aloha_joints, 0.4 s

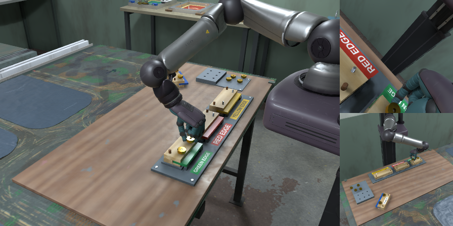R joints 17 86 67 99 119 -90 49, 353 154 60, 1 0 -100, -90 -44 -1, 10, tips 15 29 124, 16 62 125, 7 45 63, -10 43 56, -22 42 51. Torso joints 778. Base. Camera -96 808 602, 55 -67 -50, -77 -64 1
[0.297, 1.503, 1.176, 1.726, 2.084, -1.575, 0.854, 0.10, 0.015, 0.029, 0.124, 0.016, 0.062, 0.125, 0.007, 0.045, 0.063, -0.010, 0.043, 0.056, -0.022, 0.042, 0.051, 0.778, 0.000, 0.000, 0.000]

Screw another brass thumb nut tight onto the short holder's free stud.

[0.431, 1.521, 1.194, 1.739, 2.180, -1.415, 1.134, 0.00, 0.019, 0.049, 0.118, 0.018, 0.046, 0.120, 0.007, 0.045, 0.063, -0.011, 0.042, 0.056, -0.022, 0.042, 0.051, 0.777, 0.000, 0.000, 0.000]
